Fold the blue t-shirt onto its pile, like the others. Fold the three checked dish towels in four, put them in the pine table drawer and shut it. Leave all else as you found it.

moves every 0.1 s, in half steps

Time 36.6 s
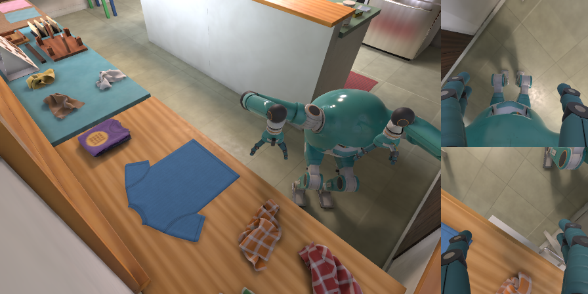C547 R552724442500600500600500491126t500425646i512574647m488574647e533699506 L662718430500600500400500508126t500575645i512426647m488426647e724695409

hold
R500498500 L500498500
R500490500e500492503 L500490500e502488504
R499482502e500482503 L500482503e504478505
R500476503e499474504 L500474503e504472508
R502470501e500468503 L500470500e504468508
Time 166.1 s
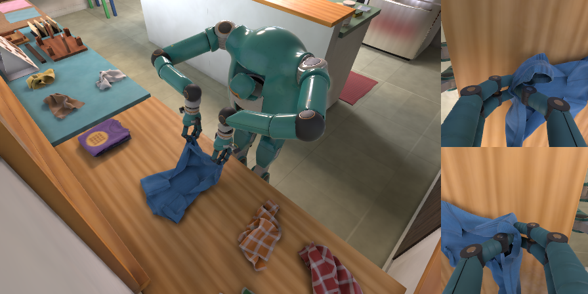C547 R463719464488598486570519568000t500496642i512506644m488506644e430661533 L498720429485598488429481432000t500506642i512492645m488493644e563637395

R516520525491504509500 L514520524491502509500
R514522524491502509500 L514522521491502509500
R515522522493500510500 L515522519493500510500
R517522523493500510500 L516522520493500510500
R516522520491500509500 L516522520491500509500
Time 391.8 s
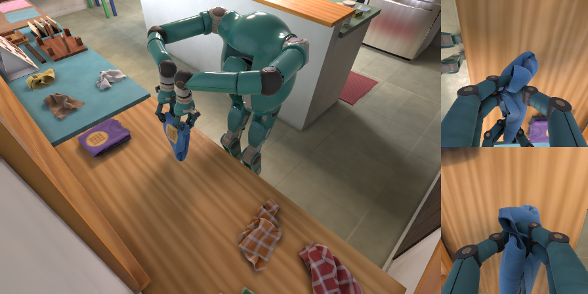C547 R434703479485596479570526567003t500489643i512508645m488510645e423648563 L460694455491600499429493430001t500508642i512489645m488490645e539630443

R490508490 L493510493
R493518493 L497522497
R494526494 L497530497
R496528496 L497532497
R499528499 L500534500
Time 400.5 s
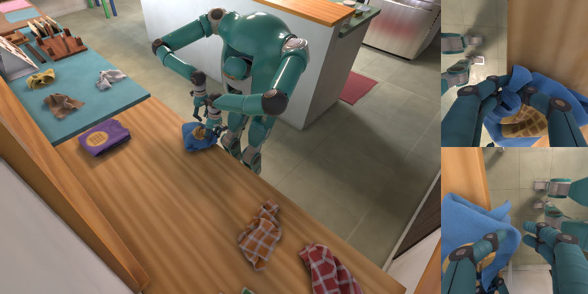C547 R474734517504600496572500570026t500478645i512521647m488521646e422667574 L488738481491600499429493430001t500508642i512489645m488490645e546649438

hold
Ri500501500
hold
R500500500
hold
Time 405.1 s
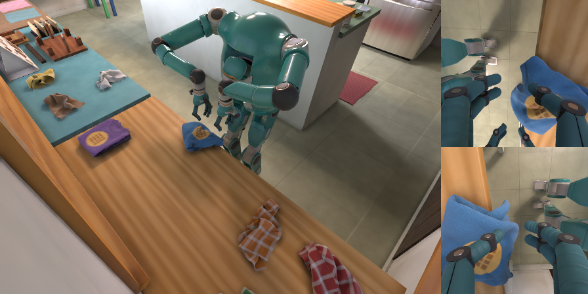C547 R473733517504600496573500569031t500475645i512523647m488523646e422666575 L502724488496600504428500431039t500528646i512472646m488472646e553640435

R486476495501514501500t500499500i500502500m500502500 L465500472502510504500t500489497i500508498m500508498
R484472493503516500500 L461500468504512504500t500495500i500505500m500505500
R483476492503518500500t500499500 L461500468504512504500t500496501i500504501m500504501
R481482491501518501500t500499500i500501500m500501500 L461500471503512506500t500498501i500503501m500503501
R481484491501518501500t500498500i500501500m500502500 L463498475503514506500t500496500i500504500m500504500
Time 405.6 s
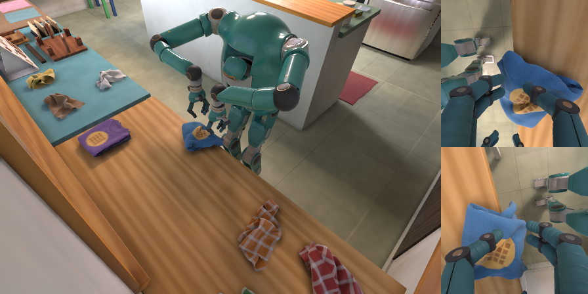C547 R468727515502600497583500556034t500474645i512525647m488525646e421663575 L492724480493599508420499439024t500521645i512479647m488479647e554641435

R481488491503518500500i500501500m500501500 L466498478503514506500t500495500i500505500m500505500
R483494489501518499500m500501500 L467500480502512504500t500495500i500505500m500505500
R483498486500518500500 L470504482500512503500i500505500m500505500
R483502486500516500500 L470508485500512503500t500494498i500505499m500505499
R483506486500514500500 L471512486500510503500t500487494i500510496m500510496e482504507
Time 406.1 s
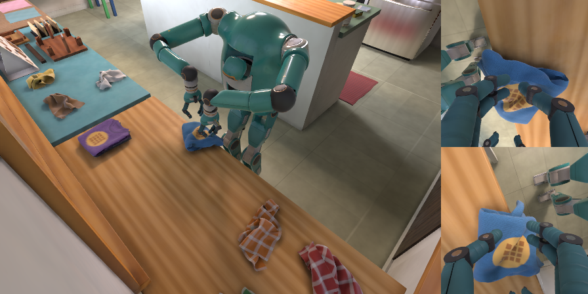C547 R463725512502600497591499542036t500473645i512526647m488526647e420662575 L483725475491599510414497449009t500513644i512486646m488486646e551643436

R483508486500514500500 L471516489499510501500t500501500i500501500m500501500
R481510485500514500500 L473520491497512503500t500505502i500498501m500498501
R481514485501516499500 L474526495499512501500i500496502
R480518483500516500500 L474528495499510501500
R483518483500514500500 L476526496499510501500
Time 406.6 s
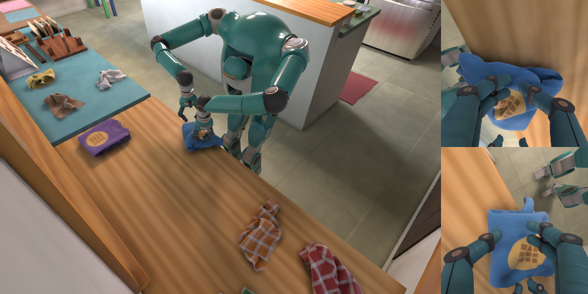C547 R458729508502600497596499529036t500473645i512526647m488526647e421664574 L476731473491599510409496458011t500515645i512487646m488487646e545646439

R490512490 L486516500
L496506502499502501500
L500500500
hold
R500502500
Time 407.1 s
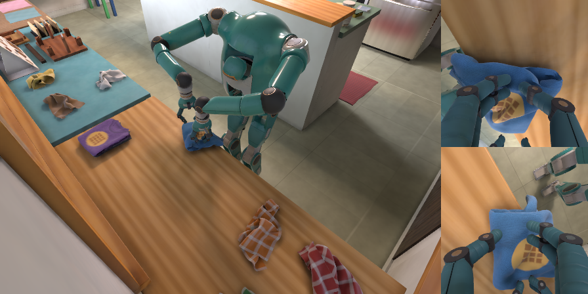C547 R458730507502600497596498527036t500473645i512526647m488526647e422664574 L475733473490599510408495460011t500515645i512486646m488486646e544648439

R501512499 L501508499
R503520497 L501516499
R503524497 L503520497
R501524496 L503518497
R503522494 L501516499
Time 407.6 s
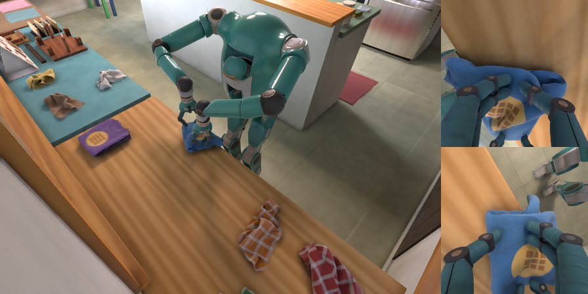C547 R458735506502600498596498527036t500473645i512526647m488526647e423667573 L475736472490599510408495460011t500515645i512486646m488486646e544650439

R504520496 L501514499
R504518498 L501514499
R501516499 L501512499
R500512497 L501508499
R500508497 L500506500
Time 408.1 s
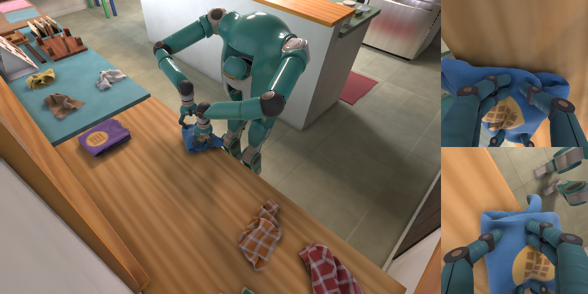C547 R459740505502600497596498527036t500473645i512525647m488526646e424670572 L476740472490599510408495460011t500515645i512487646m488487646e544652440

R500504500i500501500
hold
Ri500499500 Lt500500501
R500502500t500507498i500494499m500495499 Lm500499501
Rt500515496i500488497m500489497
Rt500519494i500485496m500485496
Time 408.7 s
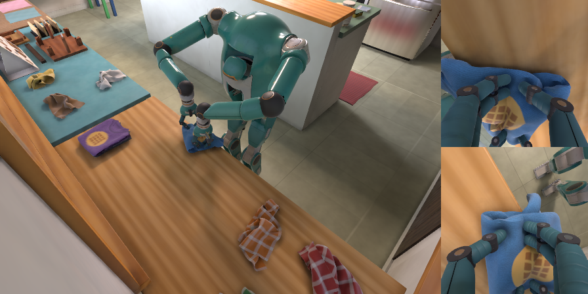C547 R459740505502600497596498527019t500483643i512518645m488519645e424670572 L476740472490599510408495460011t500515646i512487646m488486647e544652440

Rt500515495i500487496m500488497 Lt500501500
Rt500506499i500493499m500493499
R499502499t500500501i500497500m500498500
Rt500497502i500501501m500501501 Lm500499500
Rt500493503i500505502m500505502
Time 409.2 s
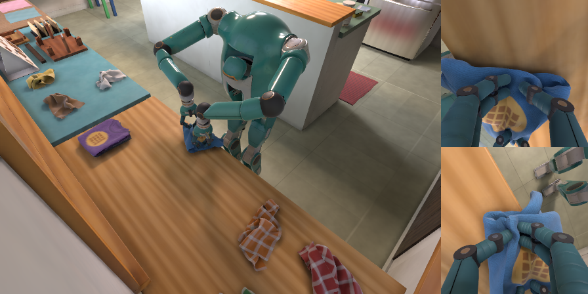C547 R459740505502600497596498527007t500488642i512512644m488513644e424670572 L476740472490599510408495460012t500515646i512487646m488486647e544652440

Rt500490504i500508503m500508503
Rt500491503i500508502m500508502
Ri500507502
Rt500499500i500504501m500500501
Ri500503501
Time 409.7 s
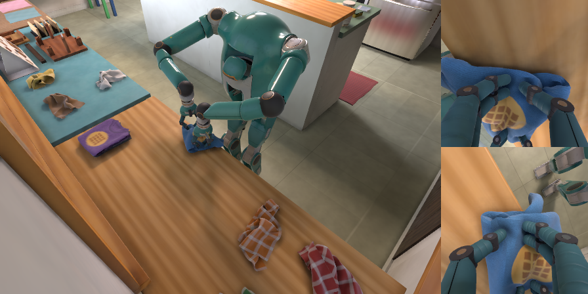C547 R458740505502600497596498527023t500479645i512519646m488520647e424670572 L476740472490599510408495460012t500515646i512487646m488486647e544652440

Rt500504499i500498500m500498500
Rt500509497i500493498m500494498
R497502500t500514495i500489497m500490496 Lt500500499
Rt500519492i500485494m500485494
Rt500512495i500489496m500490496
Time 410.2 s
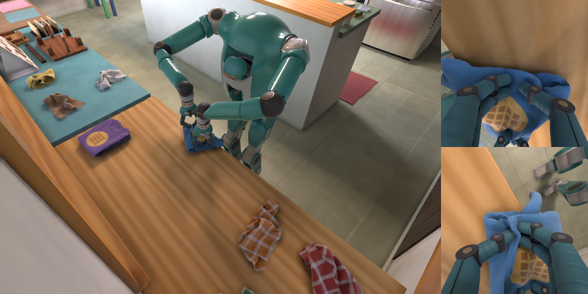C547 R458740505502600497596498527002t500492641i512510644m488511644e424670572 L476740472490599510408495460011t500515645i512487646m488486647e544652440

Rt500507498i500493498m500494499
Rt500505499i500494499m500495499
Rt500508497i500492498m500493498 Lt500501501
Rt500513494i500488496m500489496
Rt500516492i500486494m500487495
R497502500t500519490i500484493m500484493
Rt500520488i500482492m500483492
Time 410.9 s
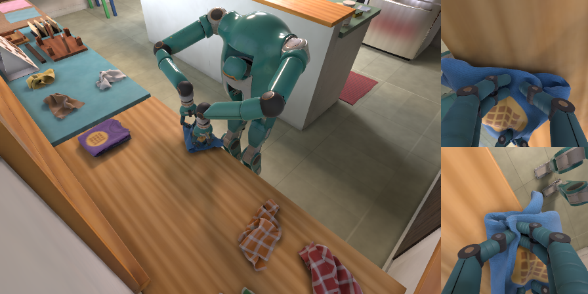C547 R458741505502600497596498527000t500493642i512510645m488511645e424670572 L476740472490599510408495460012t500516645i512487646m488486647e544652440

Rt500521487i500481491m500482491
Rm500481491
hold
Rt500521487 Lt500499500
hold
hold
Lm500499500
hold
Lt500501500
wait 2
R500490500
R500480500
R500474500 Lt500500501
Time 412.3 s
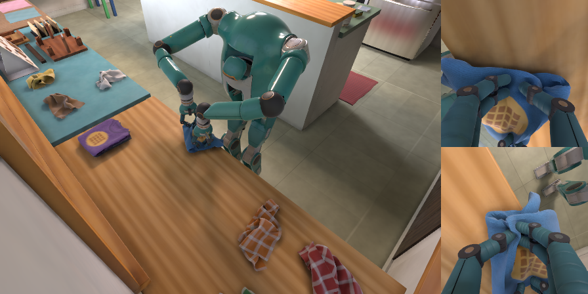C547 R458738505502600497596498527000t500493642i512509645m488510645e423669572 L476740472490599510408495460012t500515645i512487646m488486646e544652440

R501474501
R504474501
R504474501 Lm500499501
R504472501
R504472501 Lt500501500
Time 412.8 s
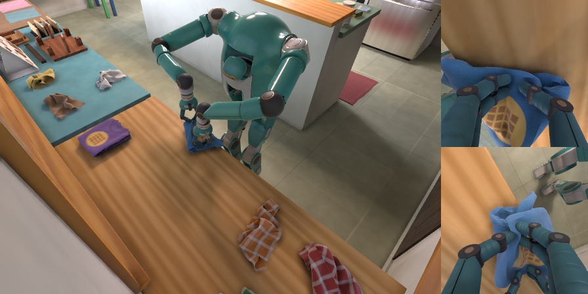C547 R459730506502600497596499527000t500493642i512509645m488510645e422666572 L476740472490599510408495460012t500515646i512487646m488486647e544652440

R506474503
R506474503 Lt500501499
R507472501
R507470501
R509472503
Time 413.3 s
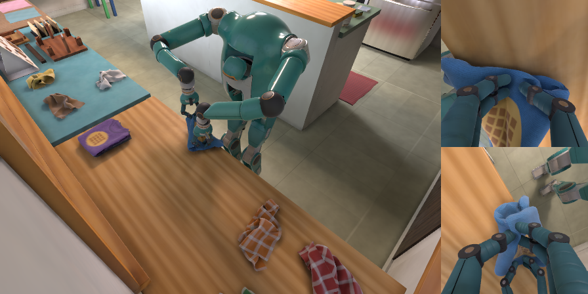C547 R461723506502600497596499527000t500493642i512508645m488510645e422662572 L476740472490599510408495460012t500515645i512487646m488486647e544652440

R511472503
R513470501e497478492
R511472503 L500500497m500500499
R506484503
R503492500 Lt500500501
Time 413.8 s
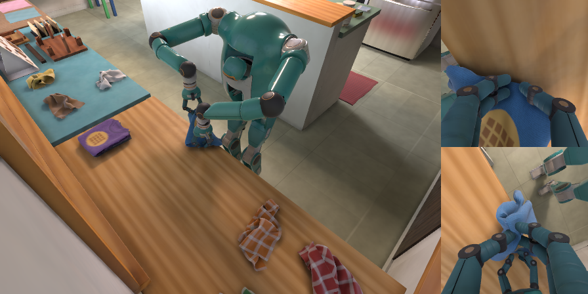C547 R463717507502600497596498527000t500493642i512508645m488510645e421658570 L476740472490599510408495460012t500516645i512486646m488486646e544652440

hold
Lt500499500
Lm500500501
hold
hold
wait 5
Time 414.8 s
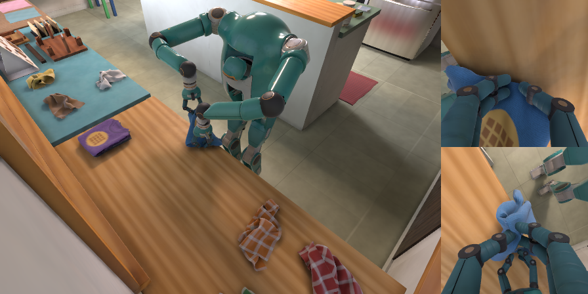C547 R464717507502600497596498527000t500493642i512508645m488510645e421658570 L475740472490599510408495460011t500515645i512486646m488486647e544652440

R496478496499496501500 L504490498t500502500i500498500m500499500
R491454492497494503500 L507480496503498500500t500503500i500497500m500498500
R488444489497492506500 L508474491504496501500
R487448488499490504500 L511476491504496501500t500503500i500497500m500497500
R486448486497490503500 L511476488503498503500
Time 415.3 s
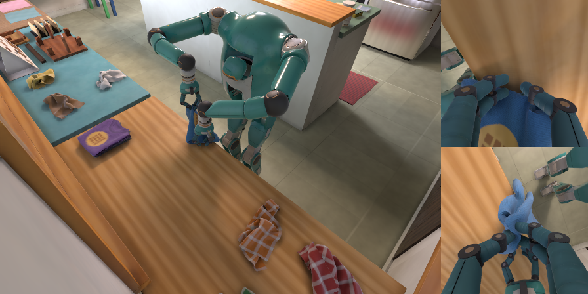C547 R461706504500600496595502533000t500493642i512508645m488510645e421651569 L477735471489599512409495458017t500518645i512484646m488484647e547649438

R483448486496492504500 L511474488504498504500t500504500i500496500m500496500
R484448485493490507500 L511472486510494510500t500504500i500496500m500495500
R484450482490486510500 L515474481515490517500i500496500
R483450481487486510500 L518474478517488519500t500505500i500494500m500494500
R481450479487486510500 L516474477519488521500i500496500m500496500
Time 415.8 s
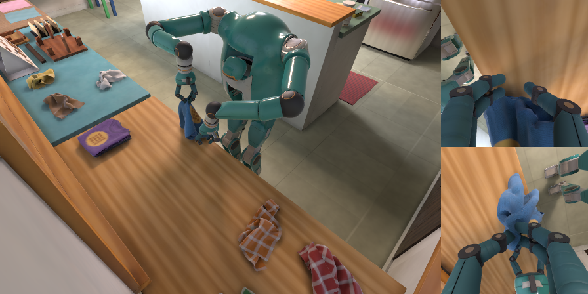C547 R457692500494599488590511542000t500493642i512508644m488510645e420643569 L481728466477595520413489451028t500523645i512478646m488478647e561647433

R483450478487486510500t500521487 L515474476520490522500t500506500i500493500m500494500
R481450476487486510500 L518474470517490522500t500503500i500496500m500497500
R481452474487486510500 L519472466517488522500t500507500i500493500m500493500
R480452472487486510500 L518472464517488522500t500504500i500497500m500496500
R480452469487488510500 L518474461519490521500t500508500i500493500m500492499
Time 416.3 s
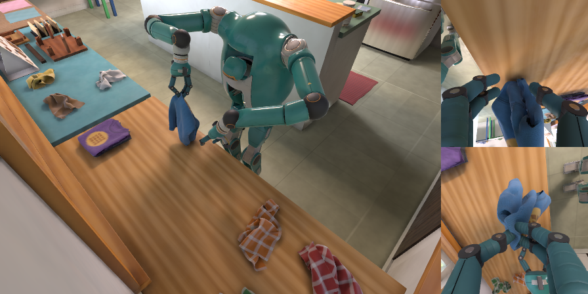C547 R451678493487596475582524552000t500493642i512508644m488510645e420636569 L485720458456584531422481440044t500531646i512470647m488470647e581648432

R478452468487488510500 L517472459519490521500t500503500i500497500m500496499
R477452467487486510500 L520472456517488522500t500508500i500492500m500492500
R475452465486486512500 L520472453517488522500t500504500i500496500m500496500
R475454465486486512500 L522472451517488522500t500508500i500491500m500492500
R475458465487486510500 L520474453516488521500
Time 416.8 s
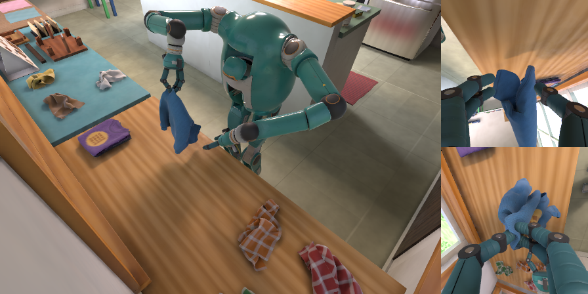C547 R445665483482591462572538558000t500493642i512508644m488510645e421631568 L490712446436567538433478429060t500540646i512462647m488462647e597651434

R485474478493492507500 L514484471510494513500
R496490493
L500500500501500501500
R500500500
hold
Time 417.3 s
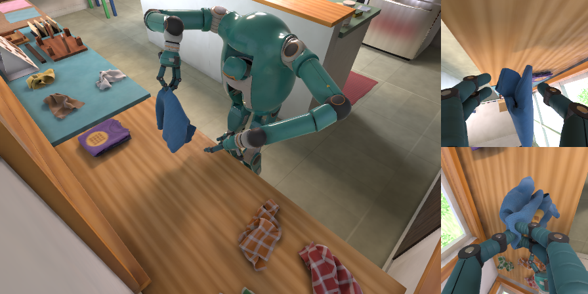C547 R443662480480589459569542559000t500493642i512508644m488509645e422630568 L492709443432561540437477426069t500544646i512457647m488458646e601652435

hold
hold
hold
hold
hold
